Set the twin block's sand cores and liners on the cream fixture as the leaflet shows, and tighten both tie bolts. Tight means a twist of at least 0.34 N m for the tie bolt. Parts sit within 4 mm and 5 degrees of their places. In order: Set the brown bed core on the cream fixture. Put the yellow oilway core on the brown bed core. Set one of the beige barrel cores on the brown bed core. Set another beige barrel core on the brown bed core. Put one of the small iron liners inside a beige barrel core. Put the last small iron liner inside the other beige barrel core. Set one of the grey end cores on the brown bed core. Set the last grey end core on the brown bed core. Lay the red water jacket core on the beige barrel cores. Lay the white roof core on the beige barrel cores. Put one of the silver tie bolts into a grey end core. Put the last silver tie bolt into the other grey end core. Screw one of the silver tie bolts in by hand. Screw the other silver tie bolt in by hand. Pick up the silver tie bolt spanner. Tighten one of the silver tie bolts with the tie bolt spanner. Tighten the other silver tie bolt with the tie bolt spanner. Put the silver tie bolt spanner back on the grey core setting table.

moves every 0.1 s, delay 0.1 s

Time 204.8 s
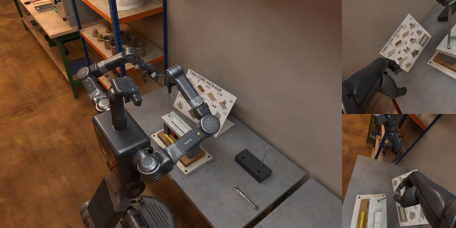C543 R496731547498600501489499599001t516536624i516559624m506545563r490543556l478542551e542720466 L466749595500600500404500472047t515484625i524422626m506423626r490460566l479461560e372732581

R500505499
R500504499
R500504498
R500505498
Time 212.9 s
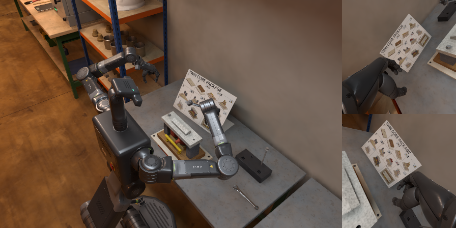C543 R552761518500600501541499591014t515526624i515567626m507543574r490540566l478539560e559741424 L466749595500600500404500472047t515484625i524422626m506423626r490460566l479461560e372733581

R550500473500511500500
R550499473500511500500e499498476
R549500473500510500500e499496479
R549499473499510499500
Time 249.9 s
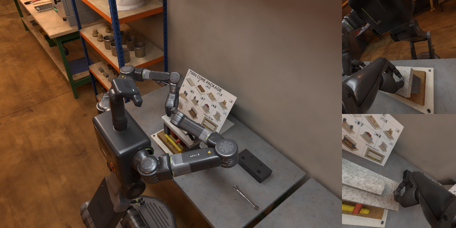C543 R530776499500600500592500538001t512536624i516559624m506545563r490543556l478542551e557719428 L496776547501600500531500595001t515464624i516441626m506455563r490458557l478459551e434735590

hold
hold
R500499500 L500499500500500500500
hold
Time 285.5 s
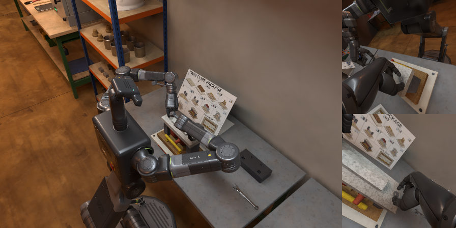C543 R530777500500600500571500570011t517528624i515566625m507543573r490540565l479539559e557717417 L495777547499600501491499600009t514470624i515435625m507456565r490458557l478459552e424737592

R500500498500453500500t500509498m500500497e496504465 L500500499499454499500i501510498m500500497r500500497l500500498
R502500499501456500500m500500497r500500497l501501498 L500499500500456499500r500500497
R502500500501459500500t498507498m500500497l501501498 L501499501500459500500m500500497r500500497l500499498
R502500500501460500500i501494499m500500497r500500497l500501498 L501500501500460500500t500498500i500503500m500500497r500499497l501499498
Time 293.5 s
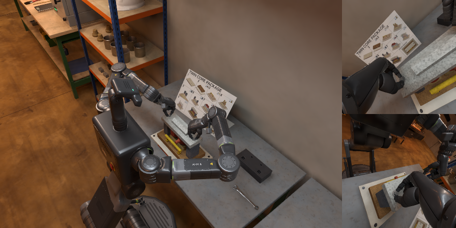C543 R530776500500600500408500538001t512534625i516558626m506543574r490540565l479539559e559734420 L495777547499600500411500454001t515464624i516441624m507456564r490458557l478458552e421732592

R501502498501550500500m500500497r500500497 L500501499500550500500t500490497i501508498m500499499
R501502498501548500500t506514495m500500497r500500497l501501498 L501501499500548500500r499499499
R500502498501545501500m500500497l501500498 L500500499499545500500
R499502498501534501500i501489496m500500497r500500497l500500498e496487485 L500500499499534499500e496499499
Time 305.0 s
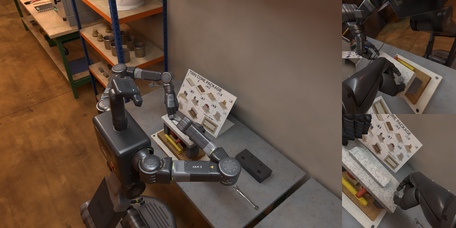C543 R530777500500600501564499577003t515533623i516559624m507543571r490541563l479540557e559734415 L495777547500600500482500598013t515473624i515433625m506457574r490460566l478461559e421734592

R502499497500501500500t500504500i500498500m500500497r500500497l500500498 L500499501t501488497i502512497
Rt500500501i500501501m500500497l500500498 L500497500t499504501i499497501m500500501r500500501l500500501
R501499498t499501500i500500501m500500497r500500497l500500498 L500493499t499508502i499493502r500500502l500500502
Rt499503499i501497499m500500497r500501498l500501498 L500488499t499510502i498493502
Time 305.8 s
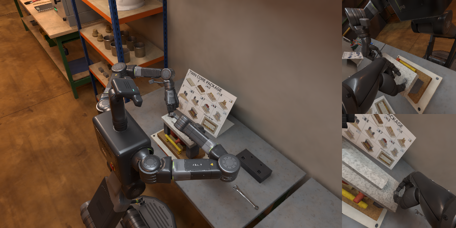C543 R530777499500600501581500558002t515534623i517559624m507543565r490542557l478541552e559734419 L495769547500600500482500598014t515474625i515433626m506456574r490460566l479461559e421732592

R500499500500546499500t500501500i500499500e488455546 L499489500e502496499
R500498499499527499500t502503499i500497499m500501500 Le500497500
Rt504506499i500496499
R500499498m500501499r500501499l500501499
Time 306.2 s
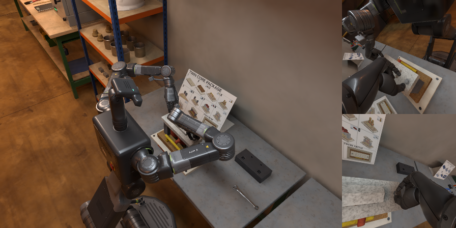C543 R530777499501600500599499511004t514533623i516559624m507544564r490542557l478541552e556720436 L495766547500600500483500599013t515473625i515433626m506456574r490460566l479461559e422730592

Rt502507498i500495499
Rt502508498
Rt502509497i501493498
Rt502508498i501494498
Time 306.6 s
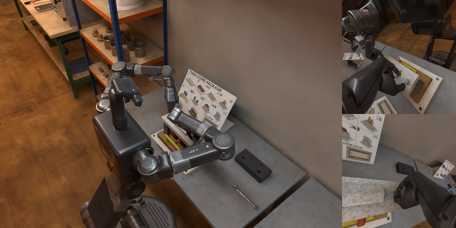C543 R530777499500600500599500511003t515534623i516559624m507545563r490543556l478542551e555720437 L495766547500600500483500599013t515473625i515433626m506456574r490460566l479461559e422730592

Rt501503499i501497499e499496500
Rt500499500i500501500e498491500
Rt500499500
Rt500498500i499502500
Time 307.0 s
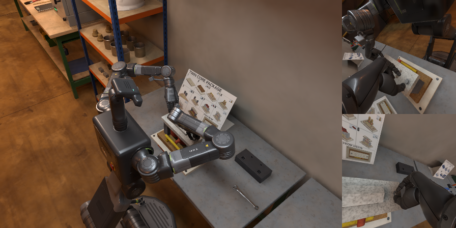C543 R530777499501600500599499511005t515532623i516559624m507545563r490543556l478542551e555718437 L495766547500600500483500599013t515473625i515433626m506456574r490460566l479461559e422730592

hold
Ri500501500
R500498499t500499500m500500501r500500501e499496500
R500495499t501498501i500503501m500500502r500499502l500499501e498490499
R499490498t500497501i499503501m500499507r500498506l501497503e496483498
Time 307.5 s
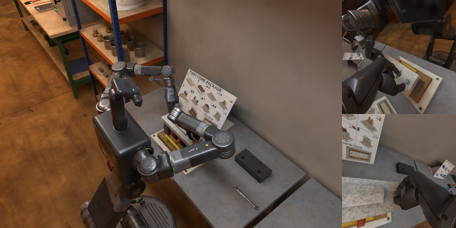C543 R530776499500600500599500511007t514531623i516561624m507545563r490543556l478542551e555717437 L495766547500600500483500599013t515473625i515433626m506456574r490460566l479461559e422730592

R499486498i499503501l501498505e494475496
R499481498i499502500m500500503r500499503l501499503e492471495
R500479499t500499500i500502500m499499504r500500502l500500502e491471494
R500481499m499499504r500500502l500500502e493478494
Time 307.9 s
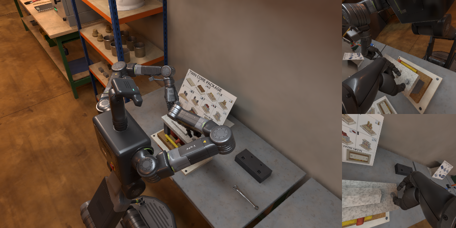C543 R530770499501600500599499511011t515528624i515565625m507544569r490541562l479540555e553708435 L495766547500600500483500599013t515473625i515433626m506456574r490460566l479461559e422730592

R499486499
R499492499m500500502r500500502
Rm500501502r500500502l500500502
hold
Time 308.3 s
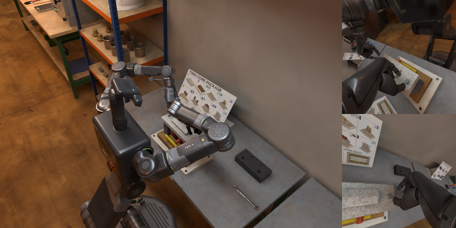C543 R530766499500600500599500511012t515528624i515566625m506543573r490541564l478540557e550702434 L495766547500600500483500599013t515473625i515433626m506456574r490460566l479461559e422730592

R500499498
Rr500499501l501500501
Rt500499500i499501500
Rt500493502i499509502
Rt500479502i499523502
Rt500468500i500533499
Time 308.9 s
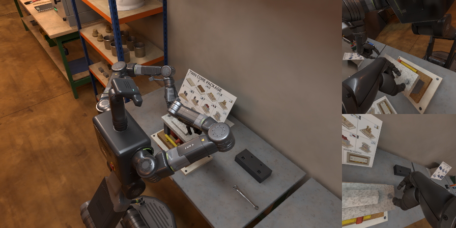C543 R530766499501600500599500511019t514524625i515571626m506544574r490540566l479539559e550702434 L495766547500600500483500599013t515473625i515433626m506456574r490460566l479461559e422730592

Rt501468497i501530496
Rt501478497
hold
Rt500496499i500502500
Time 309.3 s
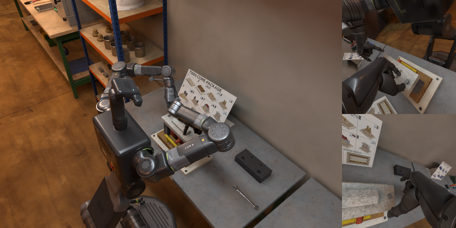C543 R530766499501600500599500511070t515490623i515605624m506544574r490540566l479539559e550702434 L495766547500600500483500599013t515473625i515433626m506456574r490460566l479461559e422730592

hold
hold
R503496494501499500500t500506501i500493502
R507495487501498500500t500512502i500488502
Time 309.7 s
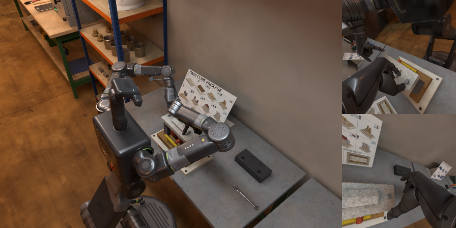C543 R530766499500600500599500511072t515488623i515606624m506544574r490540566l479539559e550702434 L495766547500600500483500599013t515473625i515433626m506456574r490460566l479461559e422730592

R517502477500495500500t500515500
R526511469500493500500t500513496i500489497
R536515466500491500500t500511491i500489491e508519441
R543513468500490500500t501512484i500488486e503520436
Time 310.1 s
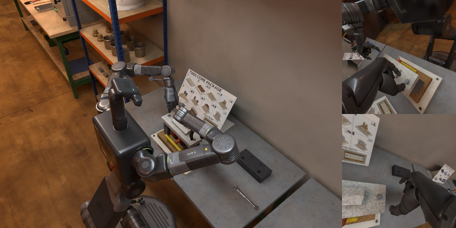C543 R539768490500600500598500519047t515505622i515590624m506544574r490540566l479539559e553705420 L495766547500600500483500599013t515473625i515433626m506456574r490460566l479461559e422730592

R547510471500489500500t501509486i501489485e497522437
R548509472500489500500t501511490i501490490e493524439
R546509471500489500500t500511496i501490495e488522445
R544511469500490499500t501510499
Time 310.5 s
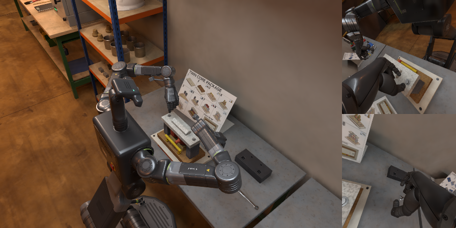C543 R559773478500600500594500534027t517518607i516575608m506544574r490540566l479539559e553714395 L495766547500600500483500599013t515473625i515433626m506456574r490460566l479461559e422730592

R540515466500491499500t500503500i501495500
R538520465500491500500i500496500
R535526465500492500500
R532530466501494499500t500501499i500498500 L499499500
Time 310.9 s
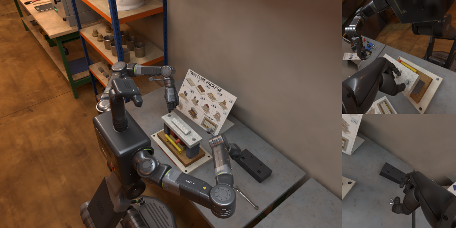C543 R576780464499600500589501546017t517524607i517568607m506544574r490540566l479539559e546724375 L495766547500600500483500599013t515473625i515433626m506456574r490460566l479461559e422730592

R529534467501495499500t500503500i500500501
R527537469500495500500t500502499i500497499m500500499e487511483
R526538471500495499500t500501500i500499500m500499500e492508490
R525540473500496499500t500501499i500498499
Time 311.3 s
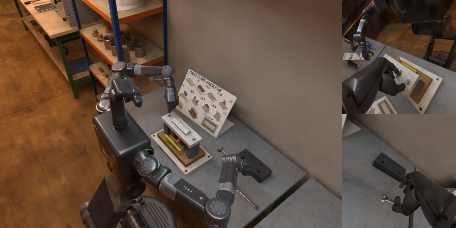C543 R588795451499600500585500553014t517526606i517566607m506544574r490540566l479539559e540731365 L495766547500600500483500599013t515473625i515433626m506456574r490460566l479461559e422730592

R522543475500497500500t501504499i501496499m500500498r500500498l500500499
R519544478500497500500t500501500i500499500m500501500r500501500l500500501
R513538485i500501501r500500501
R507530491500499499500t500499501r500500501
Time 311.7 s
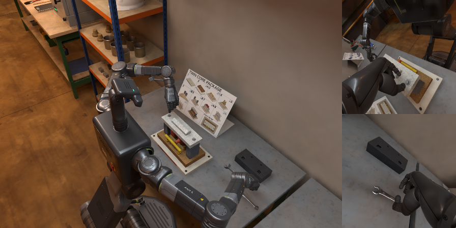C543 R598813441499600500582501558011t517528605i518564607m506544573r490540565l479539559e539734364 L495766547500600500483500599013t515473625i515433626m506456574r490460566l479461559e422730592

R502516497500499499500m500500501
hold
hold
R499498500
hold
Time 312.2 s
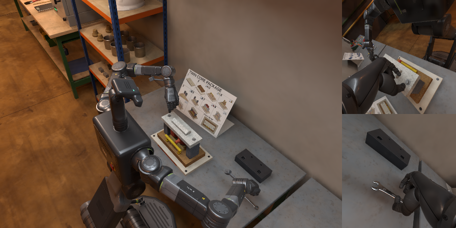C543 R599820439500600500581500558013t517527606i518566608m506544574r490540566l479539560e541736366 L495766547500600500483500599013t515473625i515433626m506456574r490460566l479461559e422730592

R500503500
R499510501500499500500
R498515502
R498515502
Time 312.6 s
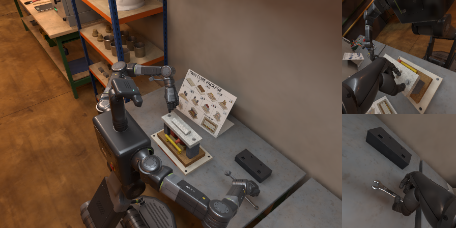C543 R599823439500600500581500559013t517527606i518566608m506544574r490540566l479539560e541737367 L495766547500600500483500599013t515473625i515433626m506456574r490460566l479461559e422730592

R499513501
R499512500
R499508501
R499503501500499500500
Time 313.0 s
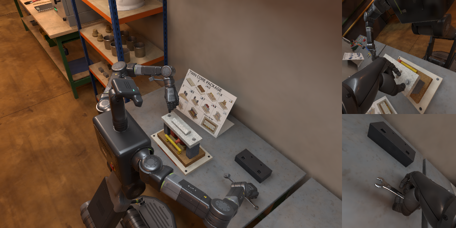C543 R599829440500600500581500559013t517527606i518566608m506544574r490540566l479539560e543738369 L495766547500600500483500599013t515473625i515433626m506456574r490460566l479461559e422730592

R499500500
hold
Ri499501500
hold
R499501500
R499501500
R499502500i499501501
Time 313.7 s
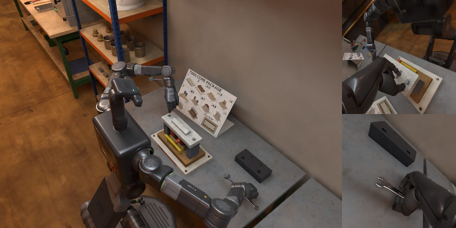C543 R599829440500600500580500560013t517527606i517566607m506544574r490540566l479539560e543739369 L495766547500600500483500599013t515473625i515433626m506456574r490460566l479461559e422730592

Rt500503500i500499501
Rt500505500i500496501
hold
Ri500496501
R499503499i500496501
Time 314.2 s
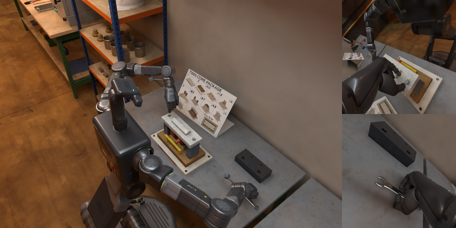C543 R599829440500600501580500560007t517531606i518563607m506544574r490540566l479539560e543739369 L495766547500600500483500599013t515473625i515433626m506456574r490460566l479461559e422730592

Ri500496501
Rt500502501i500496501
Rt500503501i500496501
Rt500504500
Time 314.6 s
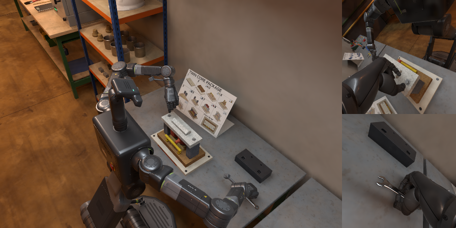C543 R599829440500600501580499560004t517533606i518560607m506544574r490540566l479539560e543739369 L495766547500600500483500599013t515473625i515433626m506456574r490460566l479461559e422730592

R498503499t501500499i500499499l500500499
Rt501502498i501498498m500500498r500500498l500500498
Rm500500497r500500497l500500497
R500497500500500500500i500497500m500500497r500500497
R499494500m500500497r500500497l501500498
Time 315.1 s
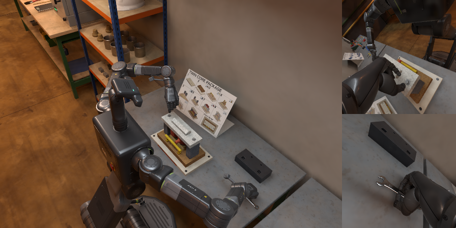C543 R599829440500600501580500560002t518534605i519559606m506544573r490540565l478539558e543739369 L495766547500600500483500599013t515473625i515433626m506456574r490460566l479461559e422730592

R498491500m500500497r500500497l501501498
R498489500t500503499i501496498m500500497r500501498l501501498
R499487500r500501498l500501498
R499486501m500500498
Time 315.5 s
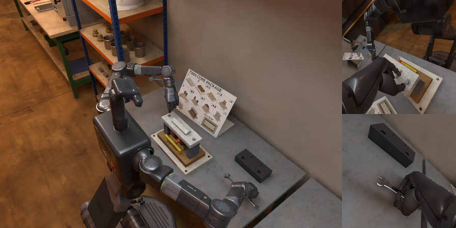C543 R599827440500600501580500560002t518534606i518558607m506544569r490540561l479540555e542738368 L495766547500600500483500599013t515473625i515433626m506456574r490460566l479461559e422730592

R499489501t500504499r500501499
hold
Rt500505498i500495498m500501498r500501498l500500499
hold
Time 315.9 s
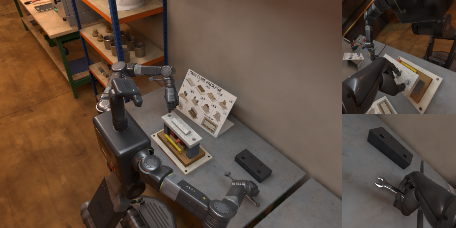C543 R599823440500600501580500560002t517534606i519558607m506544567r490541560l479541554e541737367 L495766547500600500483500599013t515473625i515433626m506456574r490460566l479461559e422730592

Rt501506497i501495498m500500497r500501497l500501498
Rt501507496m500500498l500501498
Rm500500498
R499498501t501507496r499501499l500500499
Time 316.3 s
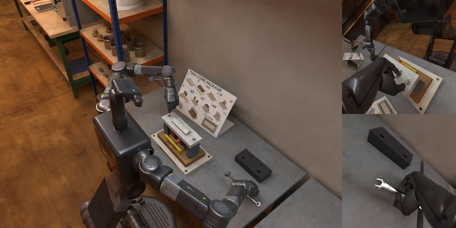C543 R599823440500600501580500560001t517534607i519556607m506544564r490542557l478542552e541737367 L495766547500600500483500599013t515473625i515433626m506456574r490460566l479461559e422730592

hold
hold
R501489503
R503479507
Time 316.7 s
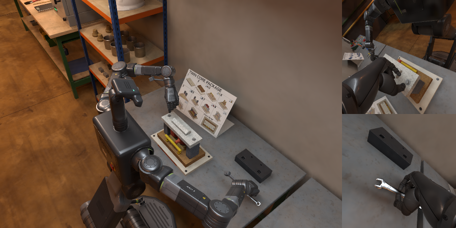C543 R599823440500600501580500560001t517534607i519556607m506545563r490543556l478542551e541737367 L495766547500600500483500599013t515473625i515433626m506456574r490460566l479461559e422730592

R508471513
R513470520
R520471526
R526475529e519489528
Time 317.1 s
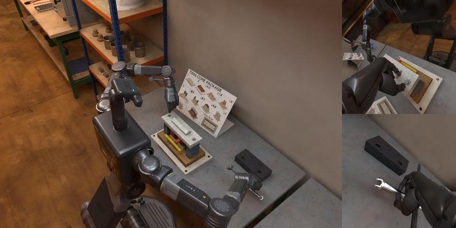C543 R602813445500600501580499560001t517534607i519556607m506545563r490543556l478542551e543735369 L495766547500600500483500599013t515473625i515433626m506456574r490460566l479461559e422730592

R531482530
R536488532499501500500
R537494533
R536497532500501499500
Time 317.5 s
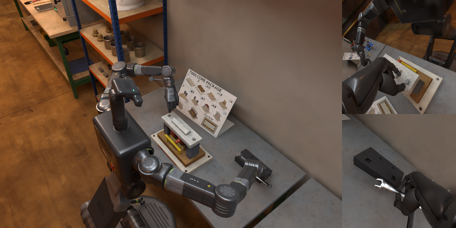C543 R615806457499600500580501559001t517534607i519556607m506545563r490543556l478542551e551732383 L495766547500600500483500599013t515473625i515433626m506456574r490460566l479461559e422730592

R531502524
R525506517
R516511509
R508513504t501508495i500496499r500500499e503508515
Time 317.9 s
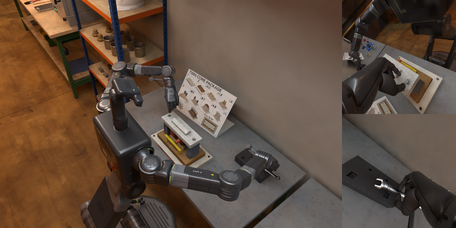C543 R629807469499600500581501559001t517534607i519556606m506545563r490543556l478542551e557735400 L495766547500600500483500599013t515473625i515433626m506456574r490460566l479461559e422730592

R503509501e502503509
hold
hold
hold
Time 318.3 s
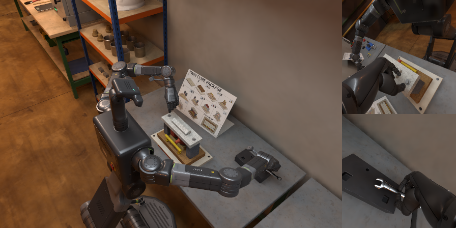C543 R631811470500600500581500559001t517535607i519557607m506545563r490543556l478542551e558737404 L495766547500600500483500599013t515473625i515433626m506456574r490460566l479461559e422730592

hold
R499502499
R498505499
R497507499
R497507499
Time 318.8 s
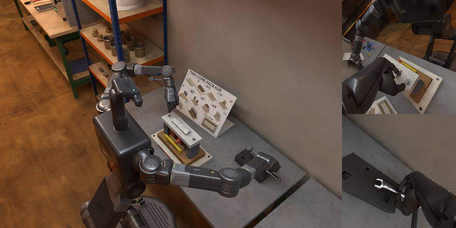C543 R631812470500600500581500559001t517535607i519557607m506545563r490543556l478542551e558738404 L495766547500600500483500599013t515473625i515433626m506456574r490460566l479461559e422730592

R498507499
R498506499t501506496i501497499
R498504499t500502499i500499500
Rt500499500i500501500
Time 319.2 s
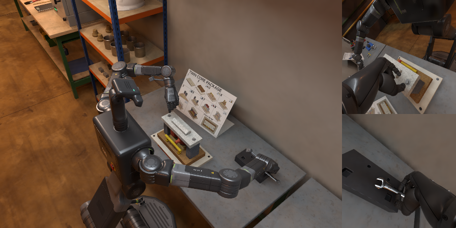C543 R630816469500600500581500559001t517535607i519557607m506545563r490543556l478542551e558740404 L495766547500600500483500599013t515473625i515433626m506456574r490460566l479461559e422730592

Rt500498500
Rt500497500i500502499
Rt500497500i500502499
Rt500494501i499506500m500500502r500499501l500499501
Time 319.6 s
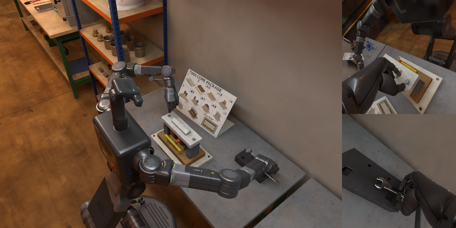C543 R630816469500600500581500559004t517533606i518558607m506545563r490543556l478542551e558740404 L495766547500600500483500599013t515473625i515433626m506456574r490460566l479461559e422730592

Rt499490501i498511501m500499506r500499502l500500503
Ri498511501m500498507r500498506l500499504
Rt500494500m500499507r500499504l501497504
Rt500497499m500500505r501497504l501498505
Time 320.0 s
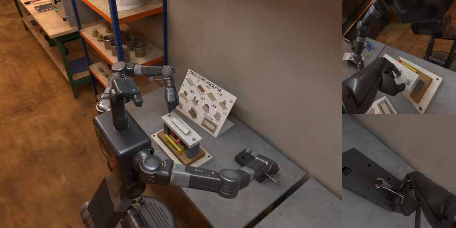C543 R630816469500600500581500559017t517524607i517568608m506543568r490542558l478541554e558740404 L495766547500600500483500599013t515473625i515433626m506456574r490460566l479461559e422730592

Rt500500499m500501504r500498503
Rr500499503
Rl501500502
Rr500500502
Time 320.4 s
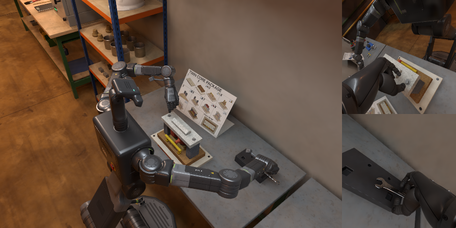C543 R630816469500600500581500559020t517522606i517571608m506544574r490539564l478539559e558740404 L495766547500600500483500599013t515473625i515433626m506456574r490460566l479461559e422730592

Rr500501502
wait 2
R499500500
R499501500
R499503500
R499499500
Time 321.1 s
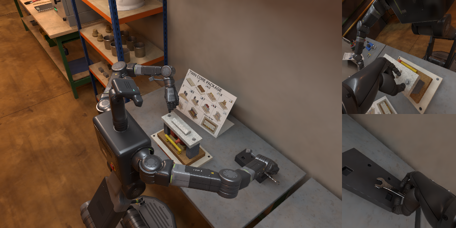C543 R630816469500600500581500559020t517523606i517571607m506544574r490540566l479539560e558740404 L495766547500600500483500599013t515473625i515433626m506456574r490460566l479461559e422730592

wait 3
Ri500501501
hold
R499498500
R499493499
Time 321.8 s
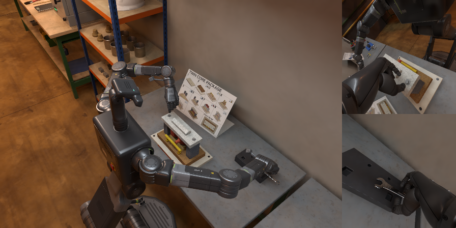C543 R630816469500600500581500559020t517522606i517571607m506544574r490540566l479539560e558740404 L495766547500600500483500599013t515473625i515433626m506456574r490460566l479461559e422730592

R501486498
R506480491
R510478484
R512479481
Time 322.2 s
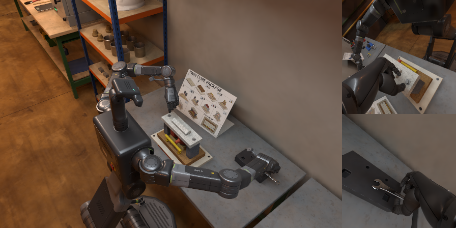C543 R632812468500600500581500559020t517522606i517572608m506544574r490540566l479539560e558739403 L495766547500600500483500599013t515473625i515433626m506456574r490460566l479461559e422730592

R511481484i500500499
R507488489
hold
hold
